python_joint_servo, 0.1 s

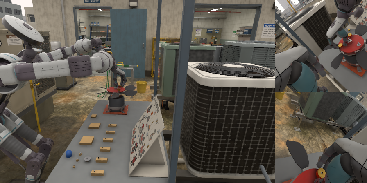R joints 130 17 -97 95 70 -59 49, 757 188 212, 1 -1 -100, 80 60 0, 28, tips 21 33 153, 33 82 155, 9 82 154. L joints 147 84 -98 115 96 -67 6, 637 413 329, 1 0 -100, -89 46 0, 27, tips 21 -35 153, 34 -81 155, 9 -82 155. Torso joints 378. Base. Camera 752 -1294 637, 10 94 -31, 99 -10 2
right.servo_j([2.269, 0.297, -1.687, 1.665, 1.226, -1.033, 0.859])
right.gripper.move(0.028)
right.move_thumb(0.021, 0.033, 0.153)
right.move_index(0.033, 0.082, 0.155)
right.move_middle(0.009, 0.082, 0.154)
left.servo_j([2.571, 1.460, -1.718, 2.008, 1.683, -1.177, 0.096])
left.gripper.move(0.027)
left.move_thumb(0.021, -0.035, 0.153)
left.move_index(0.034, -0.081, 0.155)
left.move_middle(0.009, -0.082, 0.155)
torso.move(0.378)
base.move(0.000, 0.000, 0.000)

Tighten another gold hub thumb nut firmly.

right.servo_j([2.217, 0.328, -1.632, 1.599, 1.455, -0.920, 0.358])
right.gripper.move(0.029)
left.gripper.move(0.026)
left.move_thumb(0.022, -0.035, 0.153)
left.move_index(0.033, -0.081, 0.155)
torso.move(0.379)
